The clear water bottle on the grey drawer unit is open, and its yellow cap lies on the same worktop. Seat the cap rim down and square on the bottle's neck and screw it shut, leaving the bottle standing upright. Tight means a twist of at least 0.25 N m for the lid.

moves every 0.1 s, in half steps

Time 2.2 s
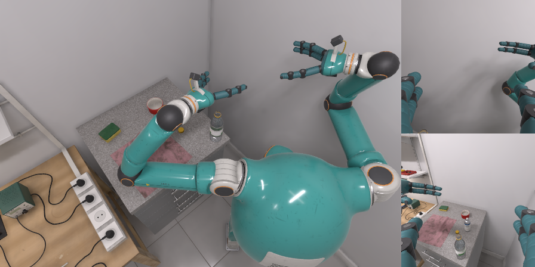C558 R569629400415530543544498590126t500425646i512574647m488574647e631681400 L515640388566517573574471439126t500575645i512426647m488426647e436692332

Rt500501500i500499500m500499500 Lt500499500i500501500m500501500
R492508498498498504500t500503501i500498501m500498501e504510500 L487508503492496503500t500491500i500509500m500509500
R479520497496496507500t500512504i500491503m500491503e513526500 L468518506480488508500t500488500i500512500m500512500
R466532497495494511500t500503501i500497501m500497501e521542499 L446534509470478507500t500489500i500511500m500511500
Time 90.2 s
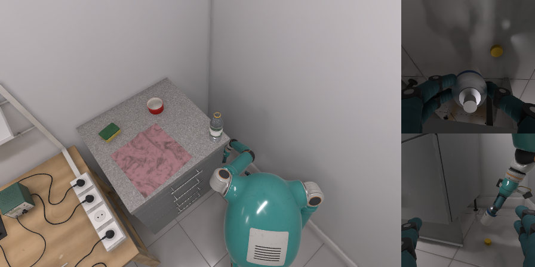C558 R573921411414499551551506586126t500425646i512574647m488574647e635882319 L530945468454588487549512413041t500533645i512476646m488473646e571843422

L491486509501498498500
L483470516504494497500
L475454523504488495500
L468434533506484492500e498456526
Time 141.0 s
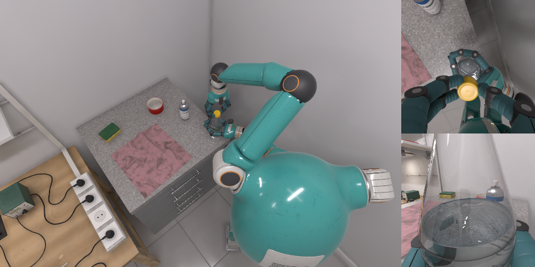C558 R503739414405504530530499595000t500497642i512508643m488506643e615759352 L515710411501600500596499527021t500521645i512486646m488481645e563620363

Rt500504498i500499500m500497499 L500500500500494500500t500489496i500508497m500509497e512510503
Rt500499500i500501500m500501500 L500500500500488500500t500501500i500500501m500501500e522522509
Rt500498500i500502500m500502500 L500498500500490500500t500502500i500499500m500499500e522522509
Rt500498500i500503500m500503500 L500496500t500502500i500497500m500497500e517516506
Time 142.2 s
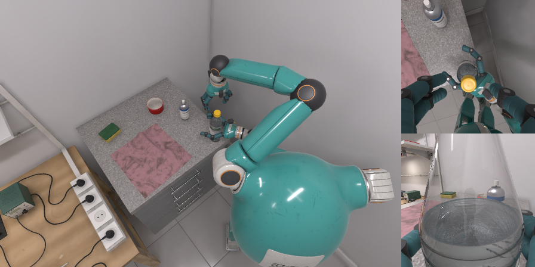C558 R503739414404504529529499596089t500450646i512557646m488554646e616759353 L513698414500599511594496533061t500540646i512462646m488462646e573628363

R524496492499500497500t500482500m500517500 L489468523511500501500e505512513
R550494484498500495500i500508500 L486474524511500501500e504516520
R576482477497500492500t500496500 L485474526511500501500e501514521
R589476473496500489500t500496500 L486480529509500500500e498516526
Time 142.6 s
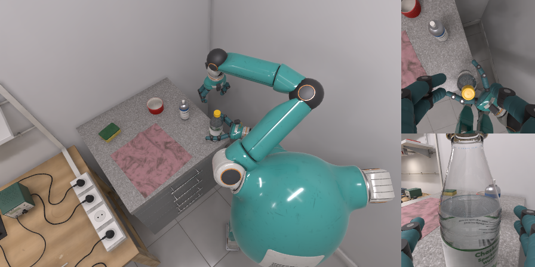C558 R513738411405508529529499596126t500428646i512573647m488574646e622762349 L510691420499598520594494533062t500540646i512461646m488461647e573631367

R592460472497500487500 L485482526509500500500e496512522
R587450472495500487500t500499500 L489490519506500501500e498512517
R579434474495500487500 L495494511
R569424478496500489500 L498498504502500501500
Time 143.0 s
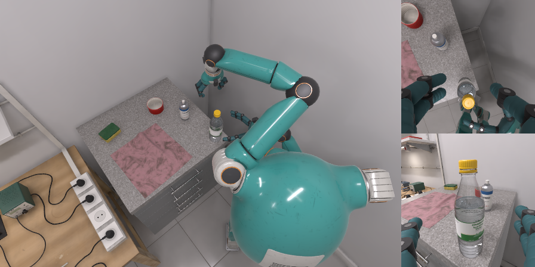C558 R530729405406517529530499596126t500425646i512574647m488574646e630764349 L507689424499597524594493533062t500540646i512461646m488461647e573633371

R553430484498500490500
R534444490497500492500
R516468495 L500500500
hold
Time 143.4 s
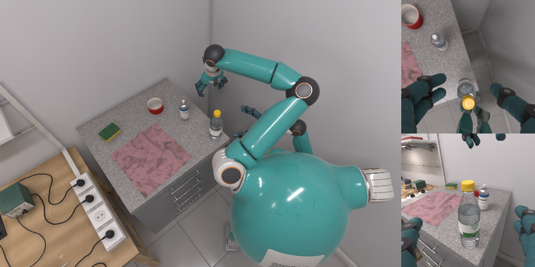C558 R540716402407523529530499595126t500425646i512574647m488574646e630761356 L507688424499597525594493533062t500540646i512461646m488461647e573633371

R500498500
hold
hold
hold
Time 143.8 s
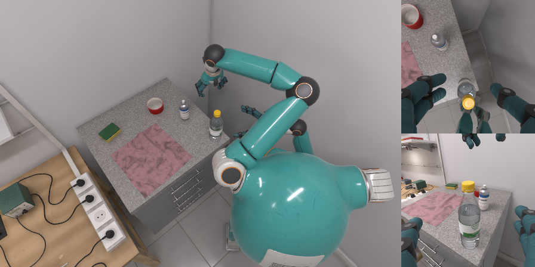C558 R540715402407524529530499595126t500425646i512574647m488574646e630761356 L507688424499597525594493533062t500540646i512461646m488461647e573633371

hold
hold
hold
hold
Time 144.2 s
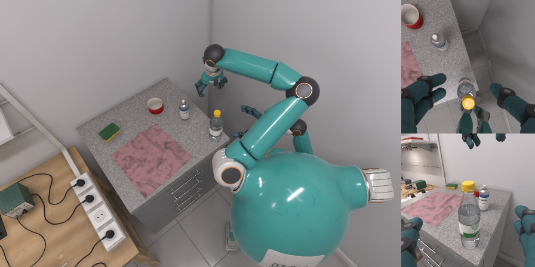C558 R540715402407523529530499595126t500425646i512574647m488574646e630761356 L507688424499597525594493533062t500540646i512461646m488461647e573633371

done
